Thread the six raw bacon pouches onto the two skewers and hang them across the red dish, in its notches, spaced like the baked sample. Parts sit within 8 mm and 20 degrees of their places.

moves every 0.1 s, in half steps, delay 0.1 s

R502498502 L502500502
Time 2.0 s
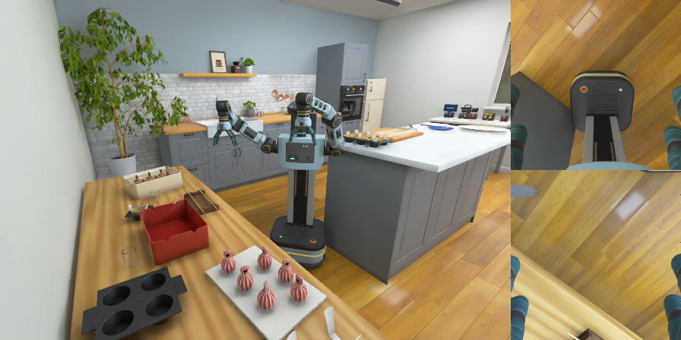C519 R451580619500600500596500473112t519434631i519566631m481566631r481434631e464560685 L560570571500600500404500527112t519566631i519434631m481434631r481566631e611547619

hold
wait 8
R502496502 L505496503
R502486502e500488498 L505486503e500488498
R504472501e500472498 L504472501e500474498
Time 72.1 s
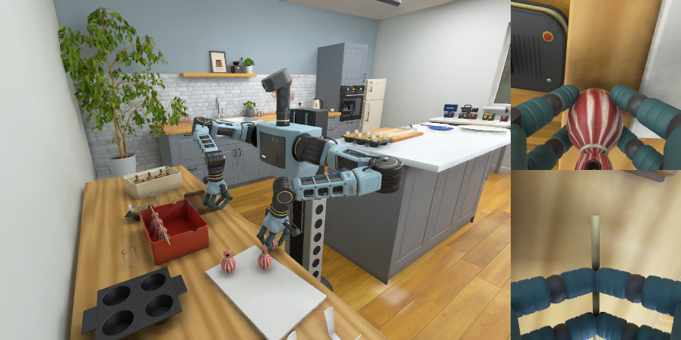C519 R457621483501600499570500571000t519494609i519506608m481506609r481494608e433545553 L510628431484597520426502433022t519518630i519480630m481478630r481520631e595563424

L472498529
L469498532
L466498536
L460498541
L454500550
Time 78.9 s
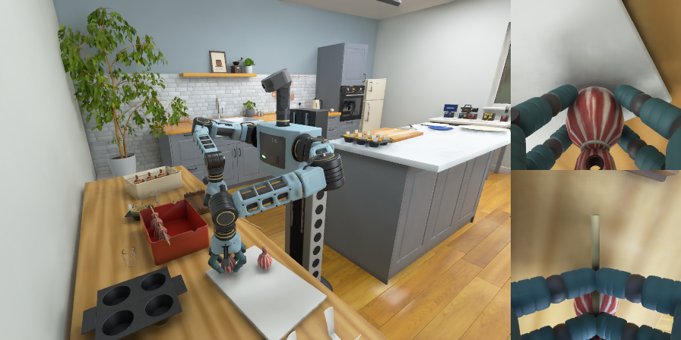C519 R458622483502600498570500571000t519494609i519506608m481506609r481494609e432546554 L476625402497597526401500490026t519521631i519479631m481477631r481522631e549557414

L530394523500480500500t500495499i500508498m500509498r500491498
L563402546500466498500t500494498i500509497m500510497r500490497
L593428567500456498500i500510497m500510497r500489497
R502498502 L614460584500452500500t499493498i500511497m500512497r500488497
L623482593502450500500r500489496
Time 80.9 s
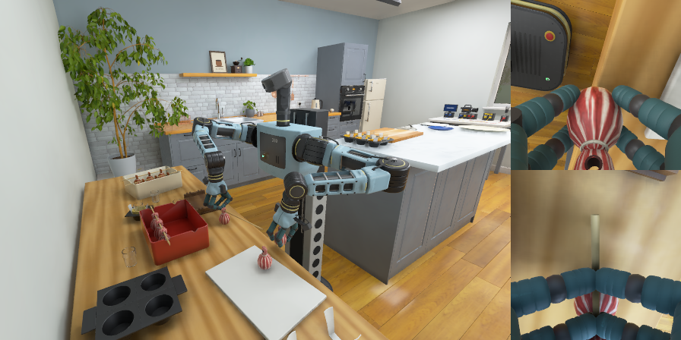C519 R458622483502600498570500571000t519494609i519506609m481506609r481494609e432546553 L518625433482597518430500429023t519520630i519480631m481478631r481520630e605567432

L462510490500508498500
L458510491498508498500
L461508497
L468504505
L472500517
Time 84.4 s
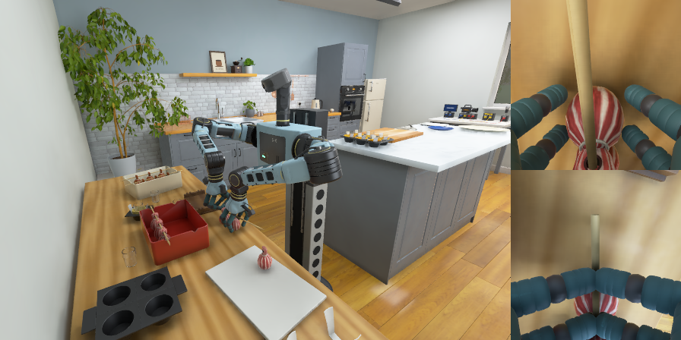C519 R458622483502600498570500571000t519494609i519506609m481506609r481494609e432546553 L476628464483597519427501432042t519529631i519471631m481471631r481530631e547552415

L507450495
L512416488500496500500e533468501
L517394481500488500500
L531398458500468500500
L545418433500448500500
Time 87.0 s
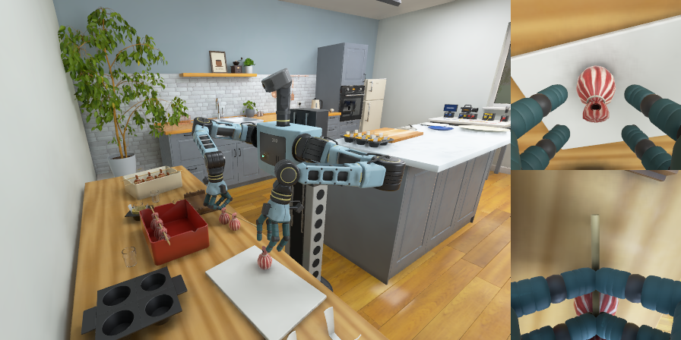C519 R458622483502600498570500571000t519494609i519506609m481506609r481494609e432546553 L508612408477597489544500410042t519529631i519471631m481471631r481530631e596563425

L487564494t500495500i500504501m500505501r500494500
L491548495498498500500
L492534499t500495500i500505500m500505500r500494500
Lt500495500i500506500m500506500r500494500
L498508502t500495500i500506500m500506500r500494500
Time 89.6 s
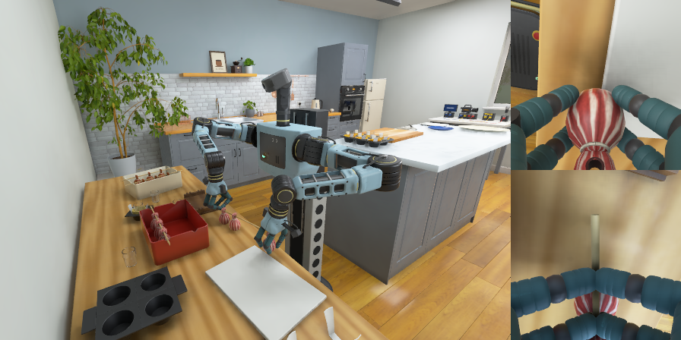C519 R458622483502600498570500571000t519494609i519506609m481506609r481494609e432546553 L509624423482597518430500428024t519520630i519479630m481479631r481520631e594562423

hold
hold
hold
L502502514
L506508525500502500500
L509512539
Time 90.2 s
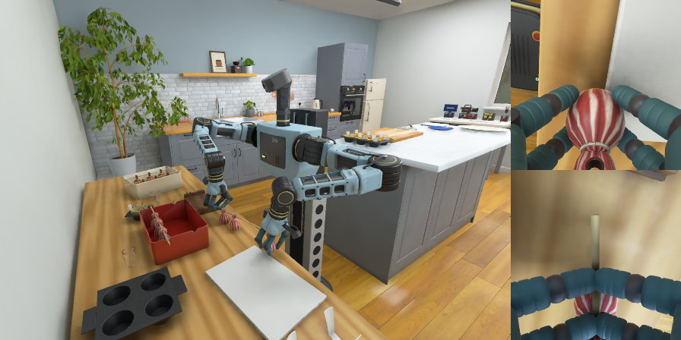C519 R458622483502600498570500571000t519494609i519506609m481506609r481494609e432546553 L509625424482597518430500428024t519520630i519479630m481479631r481520631e594562424

L509514543
L503510542
L496506535
L487502531
L479500530
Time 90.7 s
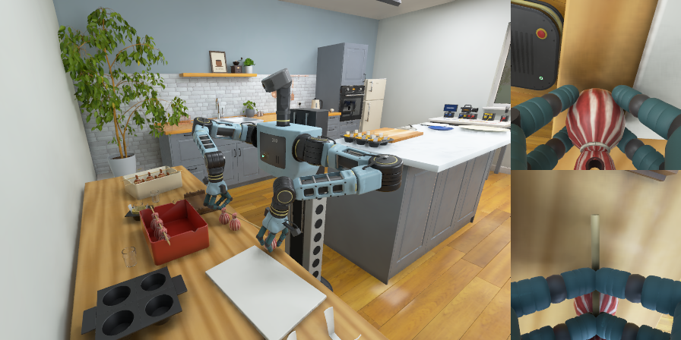C519 R458622483502600498570500571000t519494609i519506609m481506609r481494609e432546553 L510627431482597518429500429024t519520630i519479630m481479631r481520631e595562424

L473500531
L469500534
L466500536
L462498541500500500500
Re500502500 L455498548e437484474
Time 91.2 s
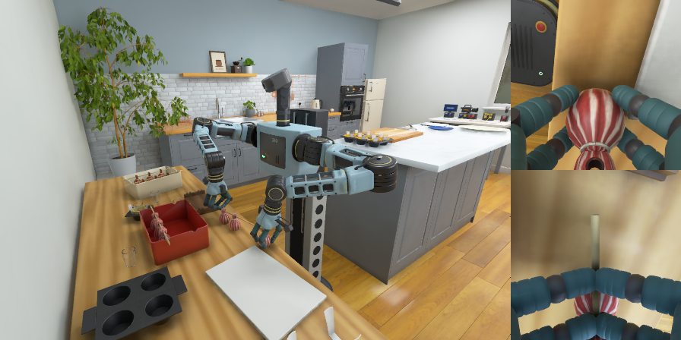C519 R458622483502600498570500571000t519494609i519506609m481506609r481494609e432546553 L503628438482597518430500429024t519520630i519479630m481479631r481520631e587561420

L449500555
L443500558
L445500558
L452500551
Rt500507495i500490492m500489490r500510492 L464500539t500496498i500508497m500509497r500491497
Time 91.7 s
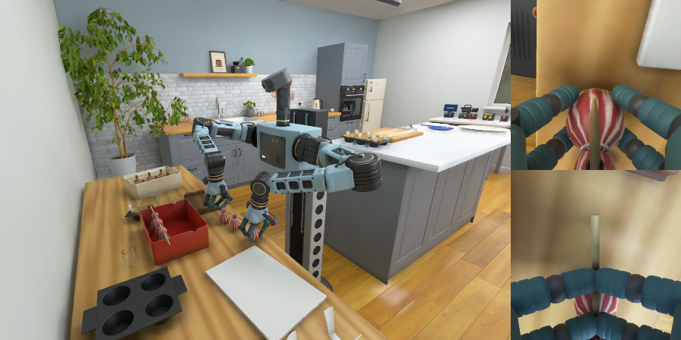C519 R458622483502600498570500571000t519494609i519506609m481506609r481494609e432546553 L493628448483597518429501429024t519520630i519479630m481479631r481520631e574558415

Rt500502498i500496497m500496497r500504497 L480500524t500498499i500503499m500503499r500497499
Rt500499500i500501500m500501500r500499500 Lt500501500i500499500m500499500r500501500
Rt500497500i500503500m500504500r500497500 L499498504500500500500t500503500i500497500m500497500r500503500
Rt500494500i500506500m500506500r500494500 Lt500505500i500495500m500495500r500505500
Rt500491500i500509500m500509500r500491500 L500498502t500509500i500492500m500492500r500508500
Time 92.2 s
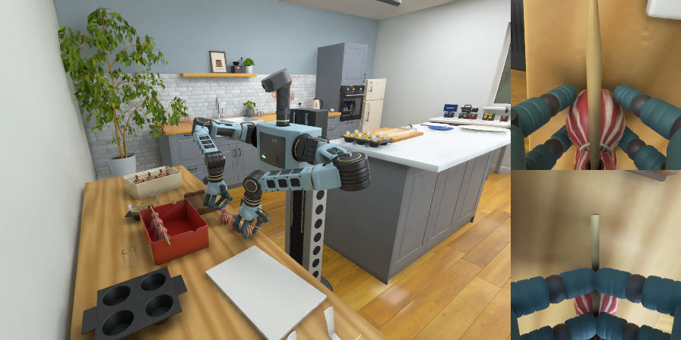C519 R458622483502600498570500571000t519492609i519507608m481508609r481493609e432546553 L489628452483597518429501429029t519522630i519477630m481476631r481523631e567557414

Lt500508501m500494500r500507500
Lt500504501i500496501m500497500r500504500
hold
hold
hold
R500478502 L501486504
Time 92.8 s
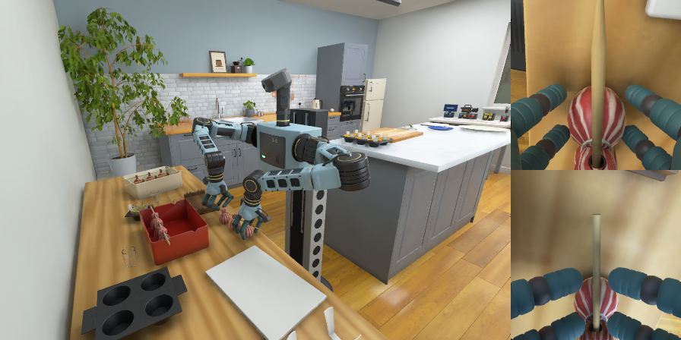C519 R458622483502600498570500571015t519484609i519516609m481516609r481484609e432546553 L488628452483597518429501429044t519530631i519470631m481471631r481529631e567557414

R499454506 L501470504t500495500i500506500m500504500r500495500
R492426522 L501448504498500498500
R483414541 L501434504493500495500t500495500i500506500m500504500
R470426572 L499422504488500488500t500495500i500505500m500504500r500495500e474462500
R458448598 L495420507483500485500m500504500
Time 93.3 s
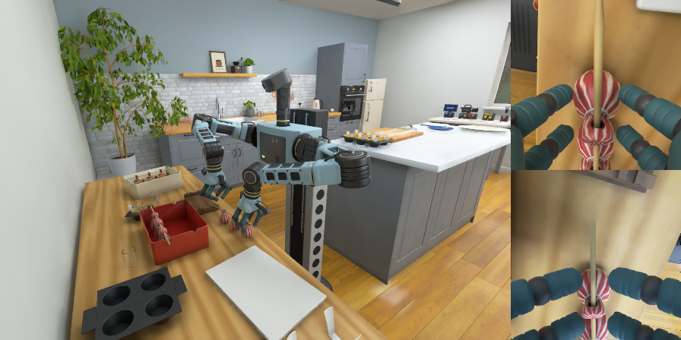C519 R456611486502600498570501571015t519484609i519516609m481516609r481484609e432542558 L489620452484597516430500429032t519524631i519476631m481474631r481525631e567555414

R448468614 L485426519481500481500t500499500i500503499m500502500r500498500
R447478619 L473436531480500479500t500495499i500508498m500507499r500493499
R453482607 L468458538481500481500t500498500i500503500m500502500r500498500
R463486590e502502593 L466476538485498484500t500495498i500507498m500506498r500494498
R477492557 L478490528490500491500t500502501i500497501m500499501r500502501
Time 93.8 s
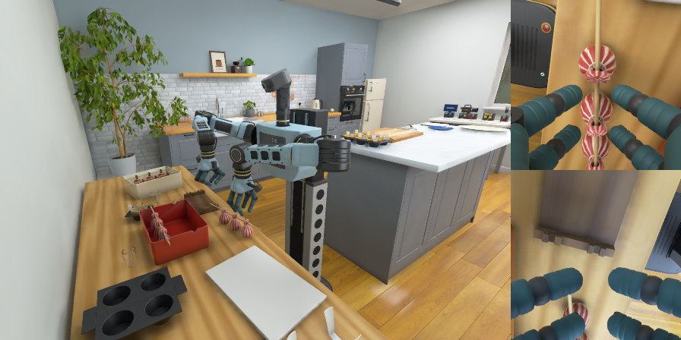C519 R446604508502600497570501571015t519484609i519516609m481516609r481484609e428540582 L484607457497600503430500429021t519519631i519482630m481480630r481519630e553545415

R491496530 L488496514495500497500t500502501
Lr500503501
hold
hold
hold
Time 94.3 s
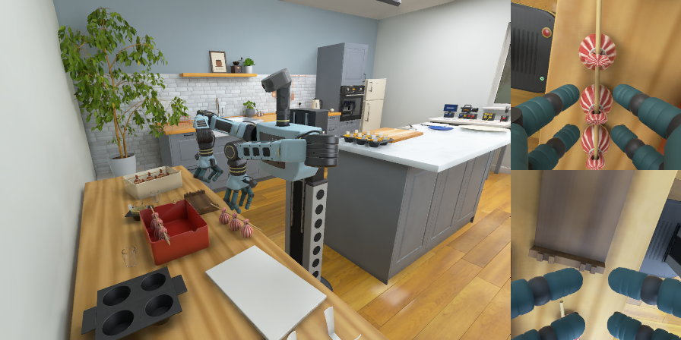C519 R444603513502600498570500571015t519484609i519516609m481516609r481484609e429540589 L482606459500600500430500429025t519521631i519480631m481479631r481521631e545543417

L492508512
L481518521
L472532529500502500500
L471544529
L479552522
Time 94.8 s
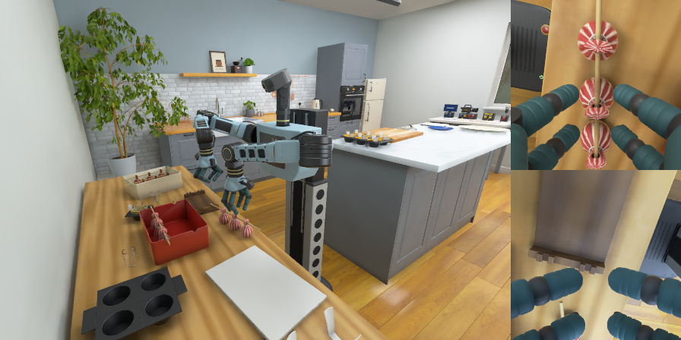C519 R443603513502600498570500571015t519484609i519516609m481516609r481484609e429540589 L478611463500600500429500429025t519521631i519479631m481479631r481521631e539544418

L488554514500502502500t500494500i500505500m500506500r500494500
R502498500 L497546507r500490500
L500536502t500494500i500506500m500506500r500495500
L502522502t500494500i500506500m500506500r500495500
Li500505500m500505500r500497500
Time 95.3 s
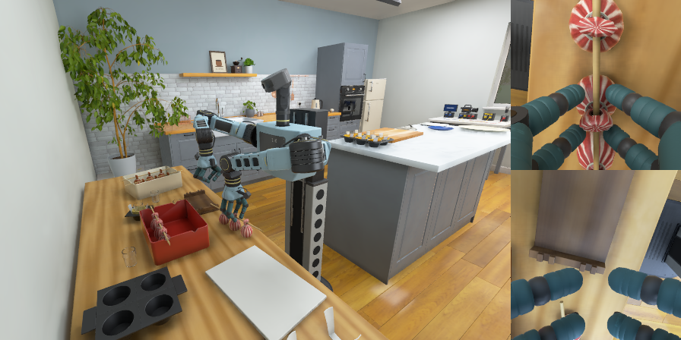C519 R443603513502600498570500571015t519484609i519516609m481516609r481484609e429540589 L476620464500600500429500430013t519514632i519485631m481485631r481514631e536547419

Lt500496498i500505498m500505498r500494498
Lt500499500i500501500m500501500r500499500
Li500501500m500501500r500499500
hold
Lt500495500i500504500m500505500r500496500
Lt500494499i500505500
Lm500505500r500496500
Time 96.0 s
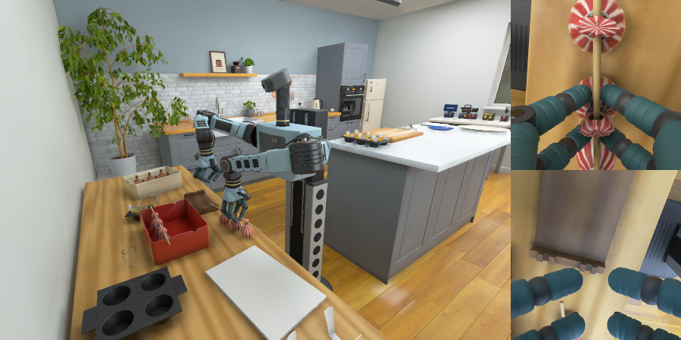C519 R443603513502600498570500571015t519484609i519516609m481516609r481484609e429540589 L476621464500600500429500430003t519509631i519490631m481490631r481510631e535548419

Lt500499500m500502500
L502490500t500496499i500505498m500505498r500495498
L502474500t500495498i500507497m500507497r500493497
L500448500t500491496i500512494m500512494r500489495e505472505
L498420500i500512494m500512494r500489495
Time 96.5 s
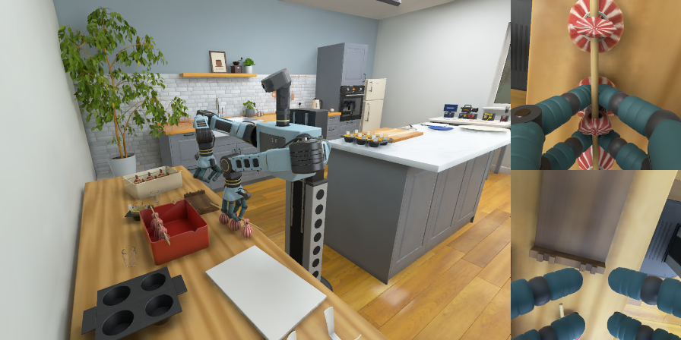C519 R443603513502600498570500571015t519484609i519516609m481516609r481484609e429540589 L476618464500600500429500430000t519504630i519495630m481496630r481505630e536546419

L490396491500502500500
L476384476500506500500i500507497m500507497
L455394453500512498500t499495498
L431420431500516498500i500508496
L416450413500518498500
